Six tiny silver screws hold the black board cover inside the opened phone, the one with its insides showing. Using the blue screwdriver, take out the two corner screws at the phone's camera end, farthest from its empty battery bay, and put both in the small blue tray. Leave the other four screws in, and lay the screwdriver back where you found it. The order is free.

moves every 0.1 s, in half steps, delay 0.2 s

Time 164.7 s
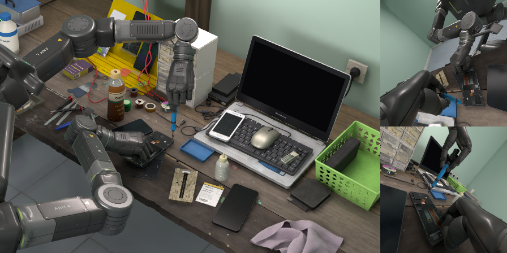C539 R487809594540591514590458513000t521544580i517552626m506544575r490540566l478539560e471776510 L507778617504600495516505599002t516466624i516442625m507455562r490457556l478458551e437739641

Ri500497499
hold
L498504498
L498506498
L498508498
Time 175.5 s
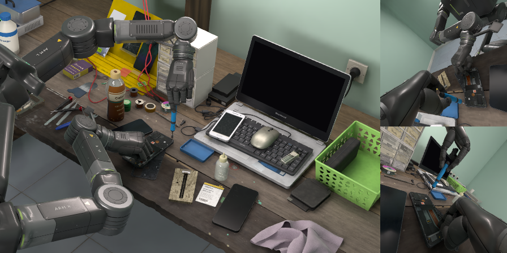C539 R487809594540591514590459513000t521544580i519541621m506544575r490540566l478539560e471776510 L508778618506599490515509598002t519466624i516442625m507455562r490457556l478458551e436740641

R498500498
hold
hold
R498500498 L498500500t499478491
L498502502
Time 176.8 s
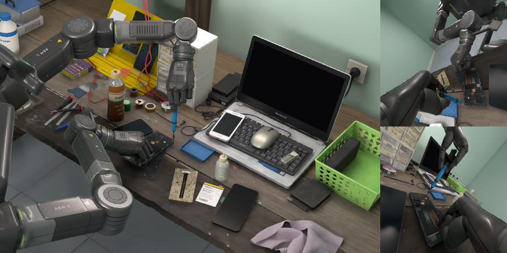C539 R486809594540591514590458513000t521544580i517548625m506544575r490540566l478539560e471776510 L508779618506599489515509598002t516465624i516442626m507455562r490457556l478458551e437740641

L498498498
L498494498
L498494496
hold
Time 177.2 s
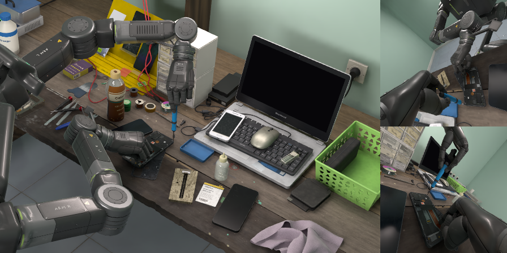C539 R486809594540591514590459513000t521544580i517548625m506544575r490540566l478539560e471776510 L508779618506599490515509598002t516465624i516442625m507455562r490457556l478458551e437740641

hold
hold
L496500496
L492502496t500478492
hold
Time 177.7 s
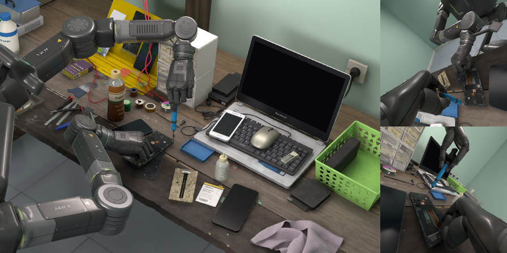C539 R486809594540591514590458513000t521544580i517548625m506544575r490540566l478539560e471776510 L508778618506599490515509598002t516465624i516442625m507455562r490457556l478458551e437740641

L496504496
L498506496
L498508496
L498504498
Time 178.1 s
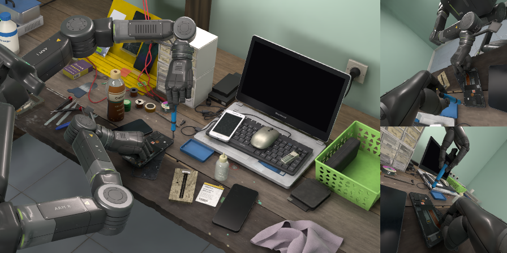C539 R486809594540591514590458513000t521544580i517548625m506544575r490540566l478539560e471776510 L507778618507599490515509598002t514466624i516443625m507455562r490457556l478458551e436740642

hold
hold
Lt504477491
hold
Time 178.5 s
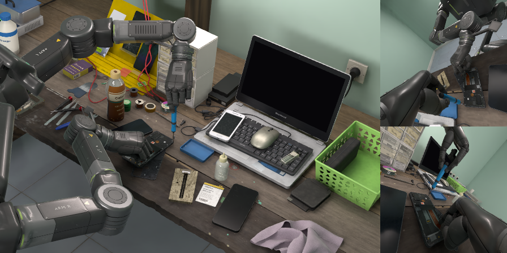C539 R486809594540591514590458513000t521544580i517548625m506544575r490540566l478539560e471776510 L507779618507599489515509598002t513466624i516443625m507455562r490457556l478458551e436740642

L498498498
L498494498
hold
hold
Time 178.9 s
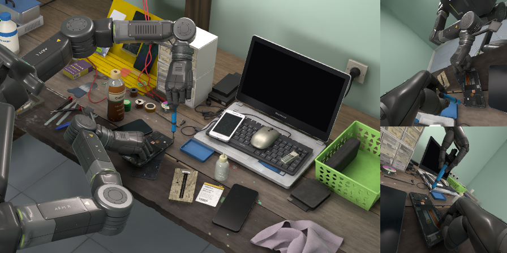C539 R486809594540591514590459513000t521544580i517548625m506544575r490540566l478539560e471776510 L507779618506599489515509598002t514466624i516443625m507455562r490457556l478458551e436740642

hold
L494500498
L492500500
L494502502
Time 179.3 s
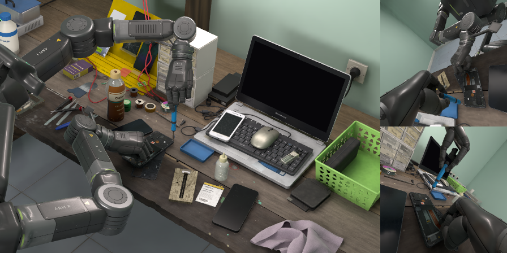C539 R486809594540591514590458513000t521544580i517548625m506544575r490540566l478539560e471776510 L507778618506599490515509598002t514466624i516443625m507455562r490457556l478458551e436740642

L496504500
L498506498t505477491i504523490
L498506498
hold
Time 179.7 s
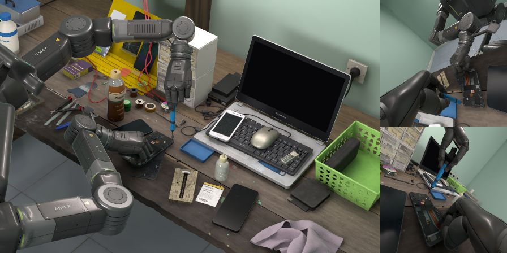C539 R486809594540591514590458513000t521544580i517548625m506544575r490540566l478539560e471776510 L506778619506599490515509598002t514466624i516443625m507455562r490457556l478458551e435740643

L498504498
hold
hold
hold
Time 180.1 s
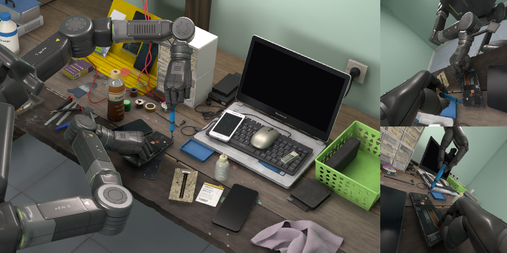C539 R486809594540591514590458513000t521544580i517548625m506544575r490540566l478539560e471776510 L506779619506599489515509598002t515466624i518443626m507455562r490457556l478458551e435740643

L498498496
L498494496
Lt506477491
hold
hold
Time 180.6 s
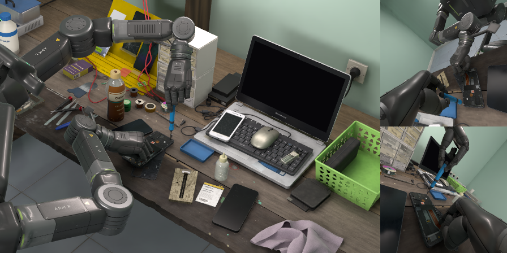C539 R486809594540591514590459513000t521544580i517548625m506544575r490540566l478539560e471776510 L506778619506599490515509598002t515466624i518443626m507455562r490457556l478458551e435740642

hold
L504500496
L508500494
L506500494
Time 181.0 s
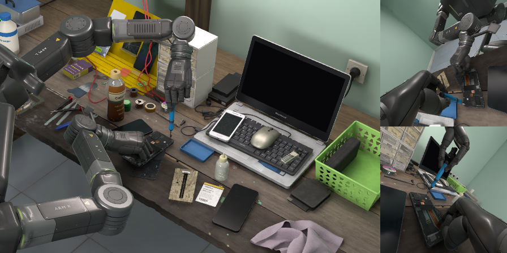C539 R486809594540591514590458513000t521544580i517548625m506544575r490540566l478539560e471776510 L506778618506599490515509598002t516466624i518443626m507455562r490457556l478458551e435740642

L502500496
hold
hold
hold
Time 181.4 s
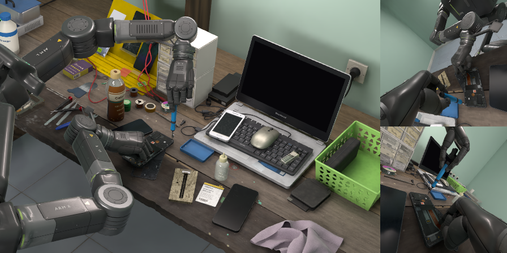C539 R486809594540591514590458513000t521544580i517548625m506544575r490540566l478539560e471776510 L508778618506599489515509598002t516466624i518443626m507455562r490457556l478458551e436740641

L500500498
L500502498
L498504496
L498506498
L498506498t506477491
hold
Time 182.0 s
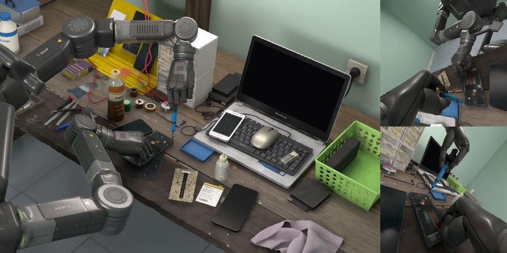C539 R486809594540591514590459513000t521544580i517548625m506544575r490540566l478539560e471776510 L508778618506599489516509598002t516466624i518443626m507455562r490457556l478458551e437740641

hold
L498504498
hold
hold
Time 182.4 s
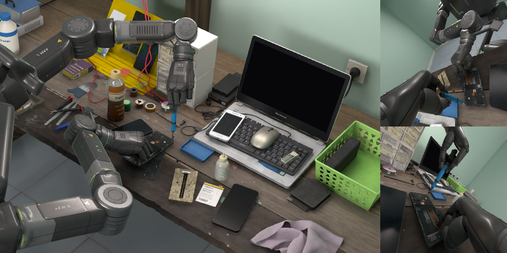C539 R486809594540591514590458513000t521544580i517548625m506544575r490540566l478539560e471776510 L508778618507599489515509598002t518466624i518443626m507455562r490457556l478458551e437740641

L498506498
L498510498
L498512498
L498512498
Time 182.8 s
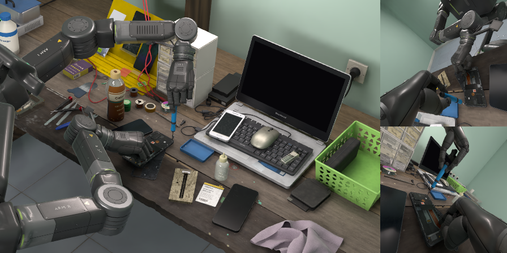C539 R486809594540591514590458513000t521544580i517548625m506544575r490540566l478539560e471776510 L508779618507599489515509598002t518466624i518443626m507455562r490457556l478458551e437740641

L498514498
L498516498
L498516500
hold
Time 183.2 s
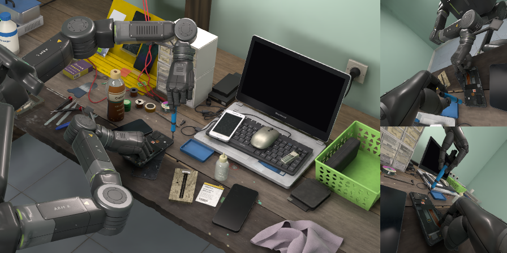C539 R486808594540591514590458512000t521544580i517548625m506544575r490540566l478539560e471776510 L508779618507599489516510598002t518466624i518442626m507455562r490457556l478458551e437740641

hold
hold
L498516498500484502500
L496518498500468502500
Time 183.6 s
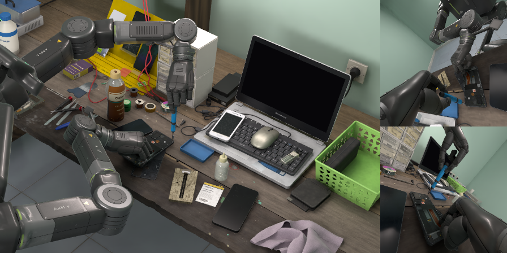C539 R486808594540591514590458512000t521544580i517548625m506544575r490540566l478539560e471776510 L508779618507599489516510598002t518466624i518442626m507455562r490457556l478458551e437740641

L496518500502460502500
L496518500502460500500
L496518500500460500500
L496518500500458502500
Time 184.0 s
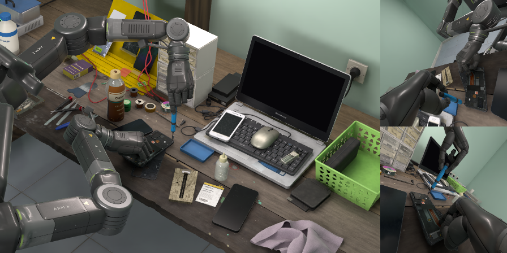C539 R486808594540591514590458513000t521544580i517549625m506544575r490540566l478539560e471776510 L508779617509599491494509599002t516465624i519442626m507455562r490457556l478458551e431740645

L498518498502458502500
L498518498502462500500
L496518500500476500500
Ri500498499
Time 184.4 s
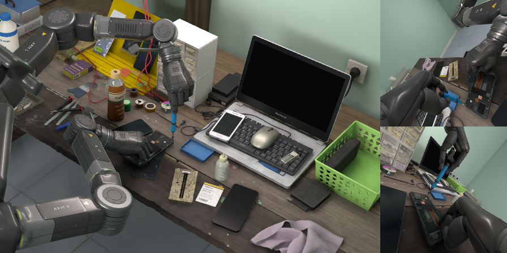C539 R486808594540591514590458513000t521544580i517548625m506544575r490540566l478539560e471776510 L508779617511599494465509593002t516465624i519442626m507455562r490457556l478458551e422739650

hold
hold
Ri499500500 L498518500502484502500
Ri499501500 L496518500502468502500t508477491
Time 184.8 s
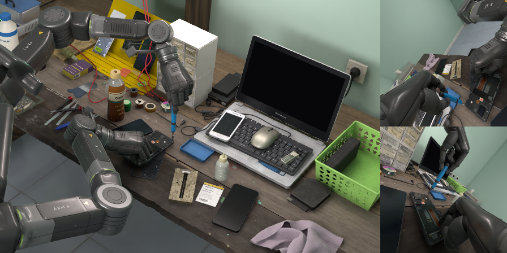C539 R486808594540591514590458513000t521544580i517548624m506544575r490540566l478539560e471776510 L508779617512599494459510591002t516465624i519442626m507455562r490457556l478458551e419739652

L496518498502458502500
L496518498502454502500
Ri499502501 L496518498502448502500
Ri499502501 L496516498500444502500t503478491
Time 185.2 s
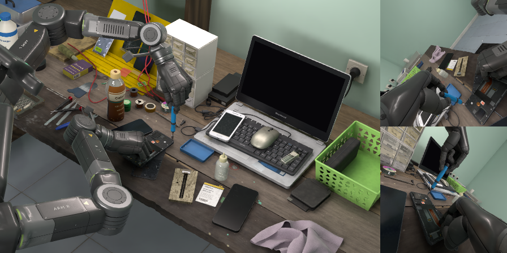C539 R486808594540591514590458513000t521544580i517549625m506544575r490540566l478539560e471776510 L507779617513599498439509579002t519466624i518442626m507455562r490457556l478458551e415738653

Ri500496499 L498514498500438500500
Ri500496498 L498510496502432500500e484478499
Ri500495498 L498508496502428500500
L498506496502426500500t500478491
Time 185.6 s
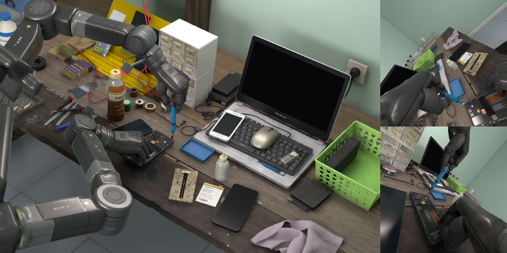C539 R486808594540591514590458513000t521544580i517549625m506544575r490540566l478539560e471776510 L507779618512599504412509546002t521465624i518442626m507455562r490457556l478458551e408734654

Ri500499499 L498506496502420502500e527468481
L500506496502412500500e545476476
L502508496502404500500
L502508496502396500500
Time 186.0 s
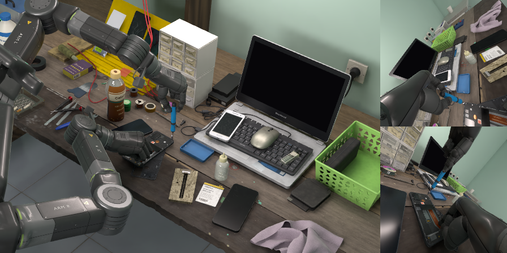C539 R486809594540591514590458512000t521544580i518544623m506544575r490540566l478539560e471776510 L507779618508599510401508492002t521465624i518442626m507455562r490457556l478458551e410728652

Ri499501500 L502506496502390500500e593456428
Ri499502500 L500506498504390500500t499478491
L500508498504398500500
L500506498504416500500e571506441
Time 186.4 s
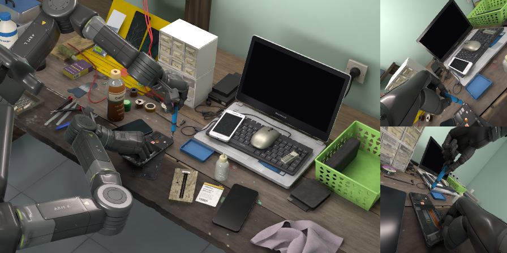C539 R486808594540591514590458512000t521544580i518544623m506544575r490540566l478539560e471776510 L508779617499599513433509426002t521465624i518442626m507455562r490457556l478458551e426720641

Ri499503501 L500506498502430500500e563546469
Ri500502501 L500506498502438500500e560584491
L498506500500460502500e540572496
Ri500502501 L498508498500484502500
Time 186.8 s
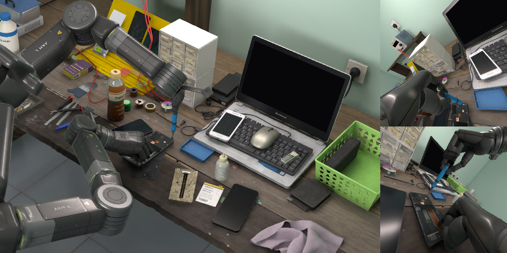C539 R486808594540591514590458512000t521544580i518545624m506544575r490540566l478539560e471776510 L508779617493599512486511402002t518465624i518442626m507455562r490457556l478458551e441721629

Ri499502501 L496506498
hold
hold
L498498498t502480493i502523490
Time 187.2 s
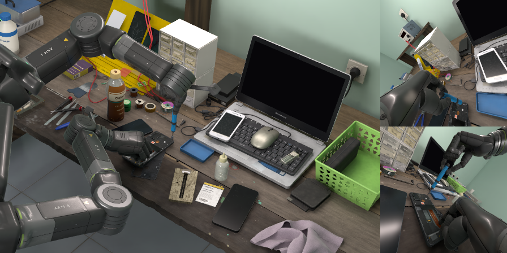C539 R486808594540591514590458513000t521544580i517547624m506544575r490540566l478539560e471776510 L508779617491599511498511401002t518465624i518442626m507455562r490457556l478458551e446730629

Ri500499500 L498492498500508500500t501482494i501521491
Ri500499500 L498492496500546500500t501484494i502519492e463456516
Ri500499500 L496494494500586500500t501484494i503517493e430446541
L490496494500606500500t501485495i503516494
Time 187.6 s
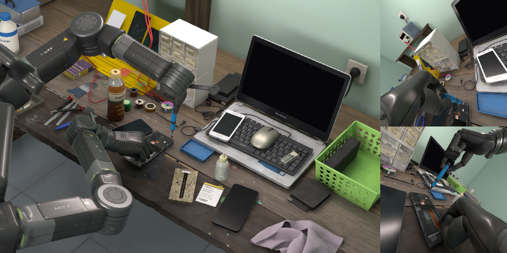C539 R487809594540591514590459513000t521544580i517548625m506544575r490540566l478539560e471776510 L508778617491599511492511401003t518466624i516442626m507455562r490457556l478458551e445729629

Ri500501500 L490500494500610500500t500486495
L492504496498610500500i503515494
L496502498498612500500e405550572
Ri500502501 L496498498500604498500t499486496
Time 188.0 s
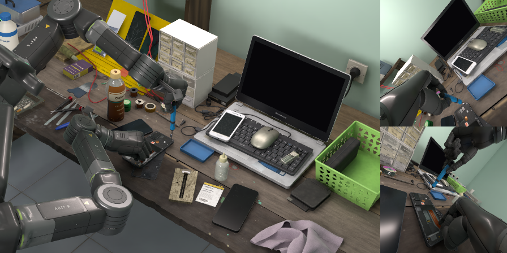C539 R486808594540591514590458513000t521544580i518546624m506544575r490540566l478539560e471776510 L507777617501599515425510434003t518466624i516442626m507455562r490457556l478458551e429723641

Ri500502501 L494500500500594498500e428534539
L494500500498588498500i501514495
L496498502498582500500
L498498504498576500500
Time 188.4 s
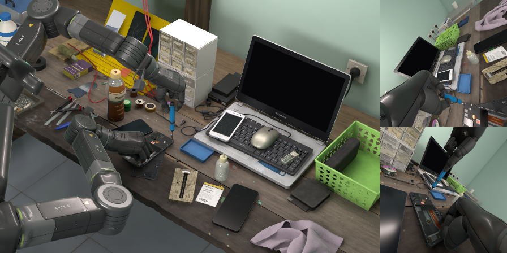C539 R486809594540591514590458513000t521544580i518547624m506544575r490540566l478539560e471776510 L506778616509599511400509502003t517467624i517443625m507455562r490457556l478458551e411732653

L498500504498576500500
L498500504498576498500
L498500502498576498500
Re498498504 L498500502498584500500e551520488
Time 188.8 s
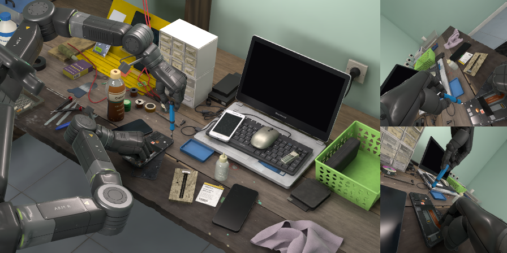C539 R486809594540591514590458513000t521544580i518548625m506544575r490540566l478539560e471776510 L506777617513599503417509556003t516466624i516442626m507455562r490457556l478458551e407736655

L500500502500596500500
L500502502500604500500
L502500502500608500500
L500500500498586500500
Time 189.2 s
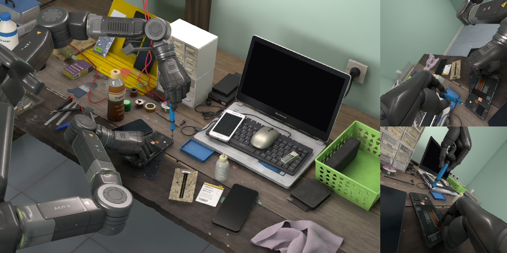C539 R486809594540591514590458513000t521544580i518548625m506544575r490540566l478539560e471776510 L506777618512599494468510594003t516466624i516442626m507455562r490457556l478458551e417740653

L498500496500542502500
L496500498502512502500
hold
hold
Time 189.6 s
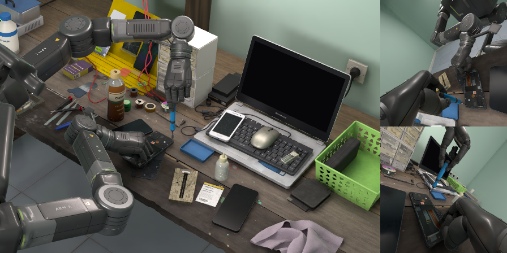C539 R487809594540591514590459512000t521544580i518548625m506544575r490540566l478539560e471776510 L506777618508599488516511598003t516466624i516442626m507455562r490457556l478458551e434740643

L504506494508500504500
L508508490514500505500
L506504492
L500502496504500502500
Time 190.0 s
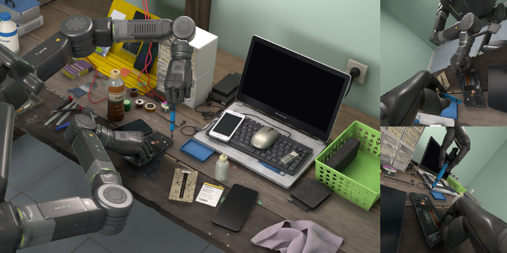C539 R486809594540591514590458513000t521544580i518548625m506544575r490540566l478539560e471776510 L507778618506599491516508598003t516466624i516442626m507455562r490457556l478458551e435740642

hold
L498500498
hold
L500500496
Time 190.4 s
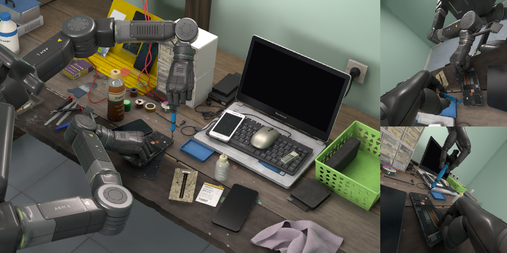C539 R486809594540591514590458513000t521544580i518548625m506544575r490540566l478539560e471776510 L507778617504600494516505599003t516466624i516442626m507455562r490457556l478458551e437739641

hold
L500502496t500486496
L498504498
L498506498
L498506498
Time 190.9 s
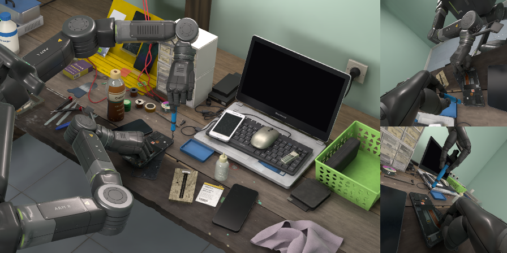C539 R486809594540591514590458513000t521544580i518548625m506544575r490540566l478539560e471776510 L507778617504600494516505599003t516466624i516442626m507455562r490457556l478458551e437739640

hold
hold
hold
L498500498
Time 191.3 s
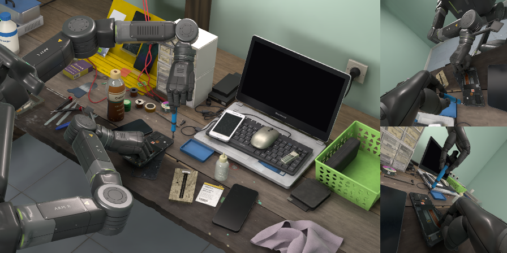C539 R486809594540591514590458513000t521544580i518548625m506544575r490540566l478539560e471776510 L507779617505600494516505599003t515466624i516442626m507455562r490457556l478458551e437739640

L498496498
L498496498
L498496496
hold
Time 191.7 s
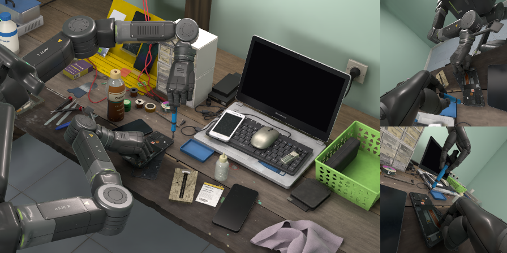C539 R486809594540591514590459513000t521544580i518548625m506544575r490540566l478539560e471776510 L508778617504600494516505599003t515466624i516442626m507455562r490457556l478458551e437739640

hold
L496500498
L494502498
hold
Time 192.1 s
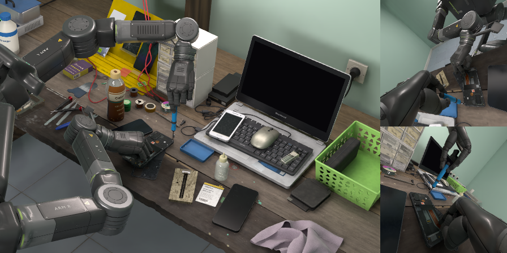C539 R486809594540591514590458513000t521544580i518548625m506544575r490540566l478539560e471776510 L507778617504600494516505599003t515466624i516442626m507455562r490457556l478458551e437739640

L496504498
L498506498
L498508498
hold
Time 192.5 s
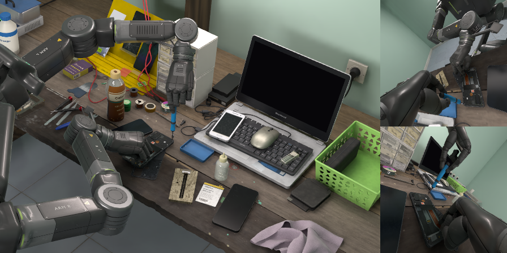C539 R486809594540591514590458513000t521544580i518548625m506544575r490540566l478539560e471776510 L507778617504600494516505599003t515466624i516442626m507455562r490457556l478458551e437739641

hold
hold
L498504498500454500500
L498504498502408500500
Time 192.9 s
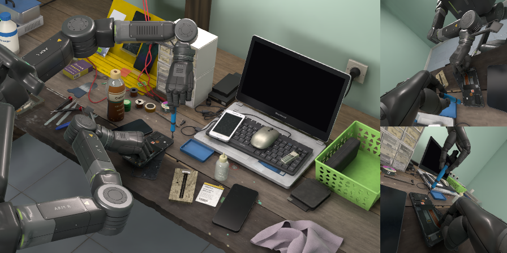C539 R486809594540591514590458513000t521544580i518548625m506544575r490540566l478539560e471776510 L507779617505600494516505599003t515466624i516442626m507455562r490457556l478458551e437739641

L494504500500388500500e397498561
L496504496500388498500
L500504494500400498500
L502504492500410498500
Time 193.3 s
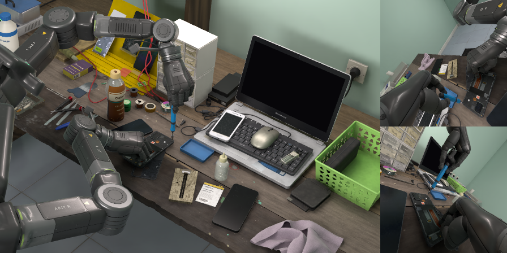C539 R486809594540591514590458513000t521544580i518548625m506544575r490540566l478539560e471776510 L507779618506600499455504589003t515466624i516442626m507455562r490457556l478458551e422738650

L500504494498416498500
L498504496500416498500
L498504498500418500500
L500504496500418500500
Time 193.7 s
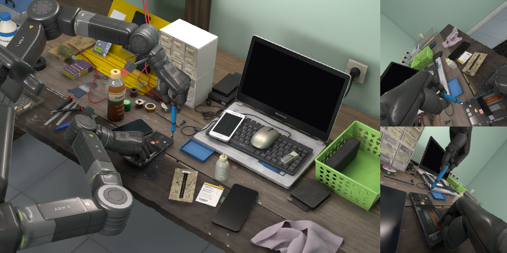C539 R486809594540591514590459512000t521544580i518548625m506544575r490540566l478539560e472776510 L507779617506600503410504543003t515466624i516442626m507455562r490457556l478458551e411734653

L500504496502416500500e527462477
L500504498502412500500
L502504498502402500500
L502504498502392500500
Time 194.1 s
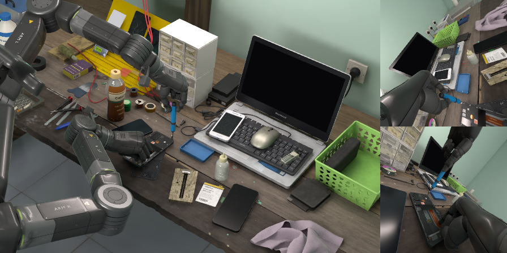C539 R486808594540591514590458513000t521544580i518548625m506544575r490540566l478539560e471776510 L507779617503600506401504484003t515466624i516442626m507455562r490457556l478458551e412725650

L502504500502388500500e587466430
L500504500502388500500e589502440
L500504500502392500500
L500504498502400500500e578528448
